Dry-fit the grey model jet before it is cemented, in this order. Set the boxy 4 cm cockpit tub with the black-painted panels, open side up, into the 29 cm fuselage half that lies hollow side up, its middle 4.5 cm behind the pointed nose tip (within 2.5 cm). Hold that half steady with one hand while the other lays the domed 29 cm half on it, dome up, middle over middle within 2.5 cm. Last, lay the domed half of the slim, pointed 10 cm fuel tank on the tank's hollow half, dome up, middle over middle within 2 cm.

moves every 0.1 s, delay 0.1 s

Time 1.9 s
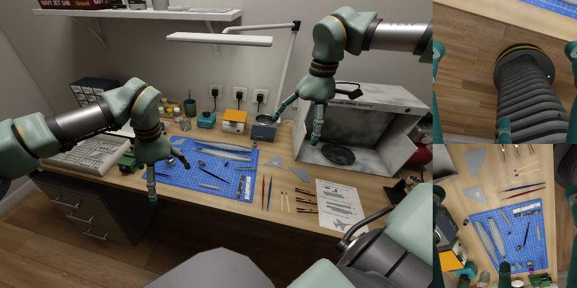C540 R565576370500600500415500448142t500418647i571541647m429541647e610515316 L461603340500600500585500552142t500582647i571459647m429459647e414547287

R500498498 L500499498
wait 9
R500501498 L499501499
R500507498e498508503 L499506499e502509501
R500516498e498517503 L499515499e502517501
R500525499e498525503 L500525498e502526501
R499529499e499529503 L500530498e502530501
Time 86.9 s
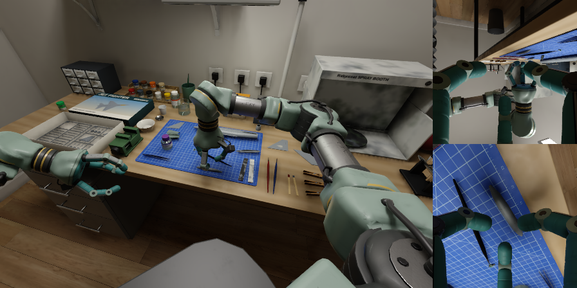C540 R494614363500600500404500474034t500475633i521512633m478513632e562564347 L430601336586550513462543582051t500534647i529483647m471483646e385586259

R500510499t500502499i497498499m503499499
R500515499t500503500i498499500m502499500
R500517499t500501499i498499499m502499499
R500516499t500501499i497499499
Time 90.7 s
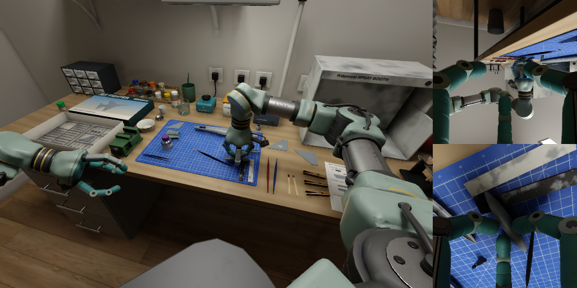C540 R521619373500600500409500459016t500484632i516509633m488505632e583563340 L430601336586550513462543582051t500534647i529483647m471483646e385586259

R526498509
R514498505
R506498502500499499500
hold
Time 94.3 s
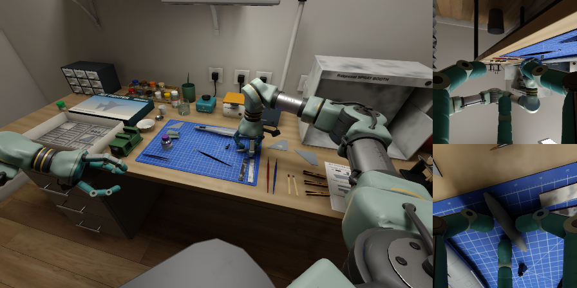C540 R531620386501600500413501451029t500478633i519511633m481511633e584562340 L430601336586550513462543582051t500534647i529483647m471483646e385586259

R499482498t500496500i503502500m497502500
R499471497t500489501i509505501m491505501
R498465494t500490501
R498462491
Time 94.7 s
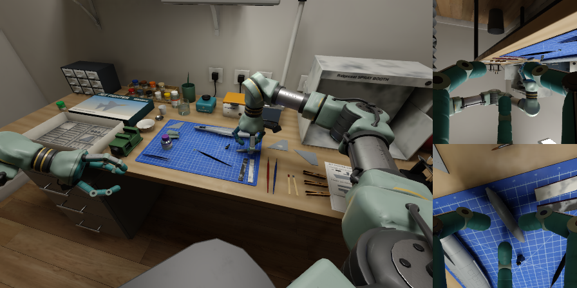C540 R531615386501600500413501451041t500471633i524514633m476514633e584560340 L430601336586550513462543582051t500534647i529483647m471483646e384586259

R497461488i503502500
R496462485
R496462484
R496462484
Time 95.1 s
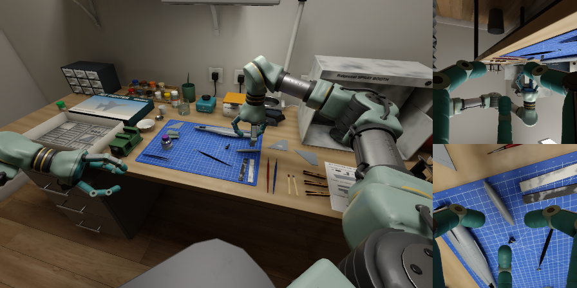C540 R530602383501600500413501451050t500467634i529516634m472516634e585554340 L430601336586550513462543582051t500534647i529483647m471483646e384586259

R496462484
R496467486
R497474488
R498484493
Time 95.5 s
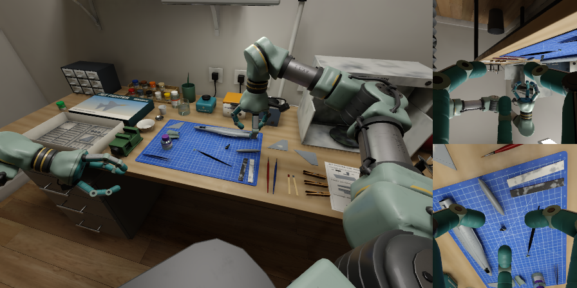C540 R529591378500600500413501451050t500467634i529517634m472516634e586548339 L430601336586550513462543582051t500534647i529483647m471483646e385586259

hold
hold
hold
hold
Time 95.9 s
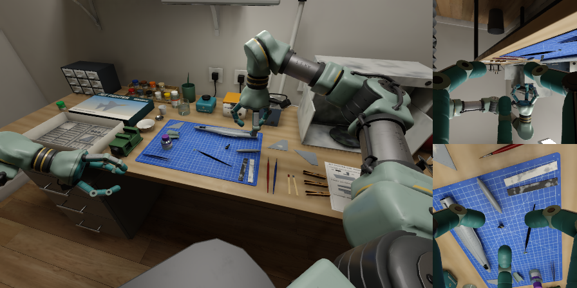C540 R529588377501600500413501451050t500467634i529517634m472516634e585546339 L430601336586550513462543582051t500534647i529483647m471483646e385586259

hold
hold
R500498498
hold
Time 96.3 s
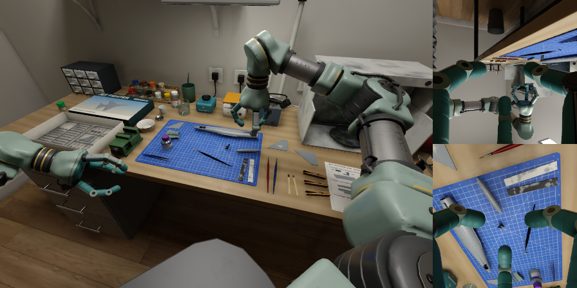C540 R529588377501600500413501451050t500467634i529517634m472516634e585546339 L430601336586550513462543582051t500534647i529483647m471483646e385586259

hold
hold
hold
hold
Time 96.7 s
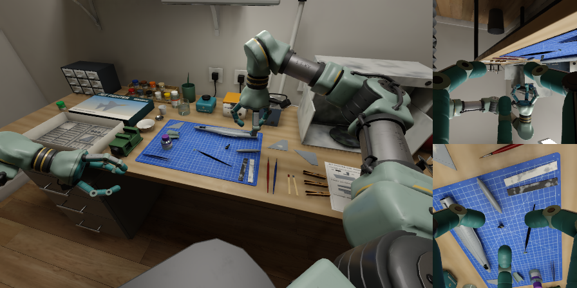C540 R529588377501600500413501451050t500467634i529517634m472516634e585546339 L430601336586550513462543582051t500534647i529483647m471483646e385586259

done
